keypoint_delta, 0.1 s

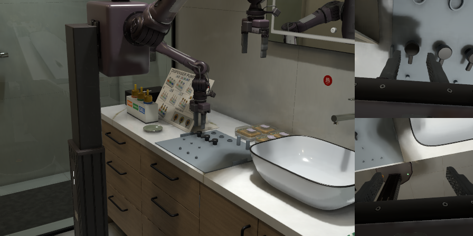R 284 248 1656, 0 100 0, 44 0 -90, 110. L 111 678 2102, 0 100 0, 57 0 -82, 44. Base. Camera 746, 0 29 96, 100 0 0

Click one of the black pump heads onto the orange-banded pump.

R500500500500500500500500500 L498500501 B500500500
